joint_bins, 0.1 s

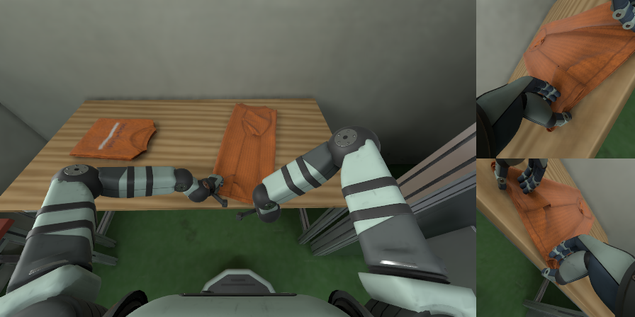R joints 98 8 47 118 60 46 18, 418 -74 20, -1 0 -100, 100 1 -1, 25, tips 12 20 104, 18 57 106, 3 60 106, -11 59 103. L joints 81 34 69 108 36 45 -50, 485 83 14, 3 -2 -100, -96 27 -4, 35, tips 13 -15 104, 17 -63 105, 3 -63 105, -11 -64 102. Torso joints 761. Base. Head 0 52. Camera 129 0 687, 61 0 -79, 0 -100 0

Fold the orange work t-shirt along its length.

128 128 128 128 128 128 128 130 128 130 128 128 128 128 128 127 128 128 129 128 128 128 128 128 128 128 128 113 128 128 128 128 128 128 128 128 128 128 128 128 128 128 128 128 128 128
